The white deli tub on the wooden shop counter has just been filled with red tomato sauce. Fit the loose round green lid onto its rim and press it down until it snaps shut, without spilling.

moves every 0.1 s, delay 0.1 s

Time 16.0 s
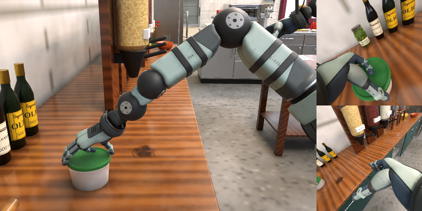C520 R584531493430555455464527589081t513490603i518589604m503590605r489590602e685508520 L453595421486594532596505527073t515520599i517472586m503397604r488399598e542513422

L501500500497500499500
L501500500
L501500500498500500500
L501500500499500500500
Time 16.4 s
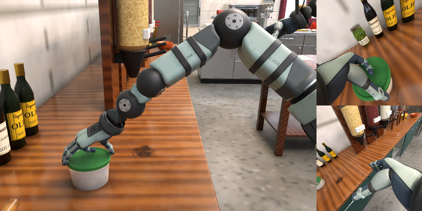C520 R584531493430555455464527589081t513490603i518589604m503590605r489590602e685508520 L453595421487595528596505527073t515520599i517472586m503397604r488399598e542514424

hold
hold
L501501500
L501504500501500499500
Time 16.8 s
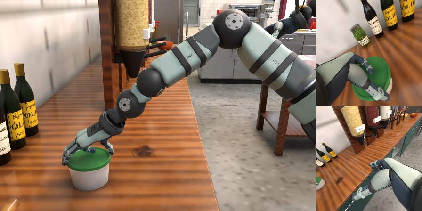C520 R585531493430555455464527589081t513490603i518589604m503590605r489590602e685508520 L453595421488595527596505527073t515520598i517472586m503397604r488399598e542514424

L501506500501500498500
L501507500500500497500
L501509500500500497500
L500511500501500497500
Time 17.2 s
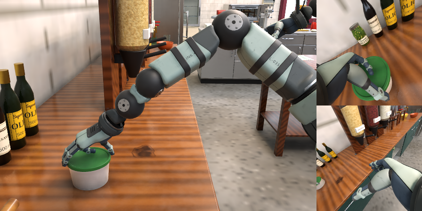C520 R585530493430555455464527589081t513490603i518589604m503590605r489590602e685508520 L453596421489595528596503527074t515520598i517472586m503397604r488398598e541514423

L500513499
L501514499501500498500
L501516500
L501517499
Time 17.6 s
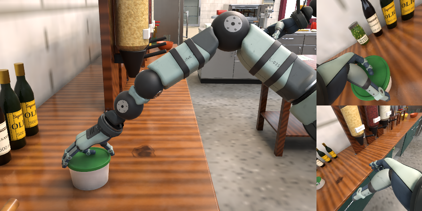C520 R585530493430555455464527589081t513490603i518589604m503590605r489590602e685508520 L453597421490595528596502526074t516521598i517472586m504396603r489397597e540515423

L501519499r500506503
L501520499i500500502
L501521499i499500502
L501522499
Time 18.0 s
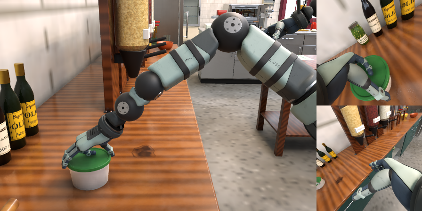C520 R586530493429555455464527589081t513490603i518589604m503590605r489590602e685508520 L453597421489595528596503527074t517521598i517473584m504396603r489397597e540516423

L497503499500500500500
hold
Li501499501
Li501498501
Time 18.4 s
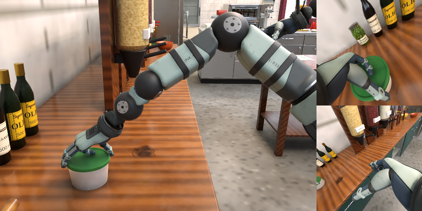C520 R585531493430555455464527589081t513490603i518589604m503590605r489590602e685508520 L452597422489595528596504527074t516521598i515473585m503397604r488397597e540516423

Li501497501
Li501497502
hold
L501503499
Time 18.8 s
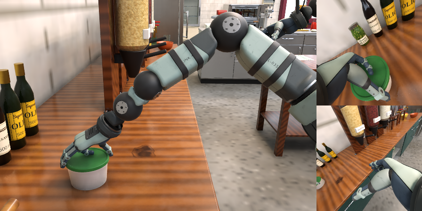C520 R585530493430555455464527589081t513490603i518589604m503590605r489590602e685508520 L452597422489595528596504526075t516521598i517471586m503396604r488397597e540515423

L501501499
R500500499 L501500499
Li499502499
Li499504498
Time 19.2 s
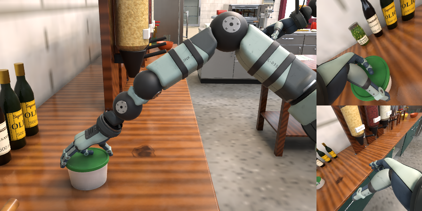C520 R585531493430555455464527589081t513490603i518589604m503590605r489590602e685508520 L452597422489595528596503526075t516521598i517470587m503396604r488397597e540515423

hold
Lt498497501i500501498m500502501r500502501
Lt500499500m500492496r499493496
Lr498493496
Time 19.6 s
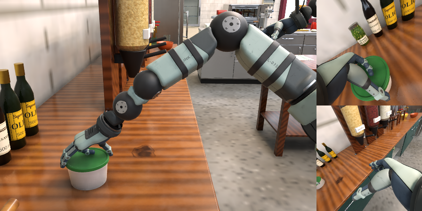C520 R585531493430555455464527589081t513490603i518589604m503590605r489590602e685508520 L452597422489595528596503526073t516521598i516474585m503396604r488397597e540515423

Lt499500500i500500498m501492495r497493495
Lm501492495r497493495
Li500500498m500493495r499493494
Li500500498m500494496r500493494
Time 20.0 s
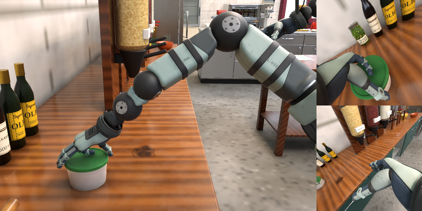C520 R585531493430555455464527589081t513490603i518589604m503590605r489590602e685508520 L452597421490595528596503527078t516521598i516474583m504386598r485388591e540515423

Li500500498m500495497r501495495
Li500500498m500497498r500495495
Li500500497m500497497
Lm500496497
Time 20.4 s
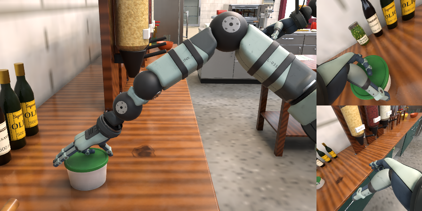C520 R585531493430555455464527589081t513490603i518589604m503590605r489590602e685508520 L452597421490595528596503527081t516521598i517474580m504379593r485380584e540515423

Lm500498498r500499499
Lm500498498r500499499
Lm500498498r500501500
L503490500r500501500
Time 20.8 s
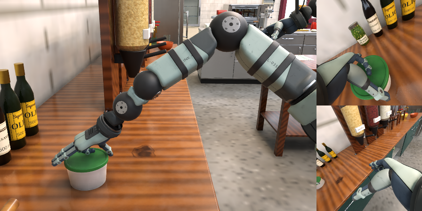C520 R585531493430555455464527589081t513490603i518589604m503590605r489590602e685508520 L452597421490595528596503527081t516521598i517474578m504376591r485378582e540515423

L506475501
L507474501
L505487500r500499500
L502497500
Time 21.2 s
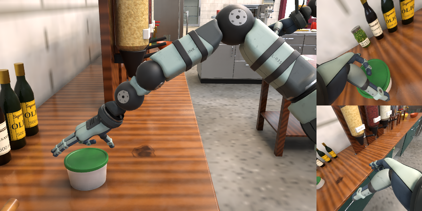C520 R584531493430555455464527589081t513490603i518589604m503590605r489590602e685508520 L454590422489595528596503527081t516521598i517474578m504373589r485379582e544511422

Lm500500499
hold
hold
L503486498507498503500t499491505i501490517m500523514r504523517
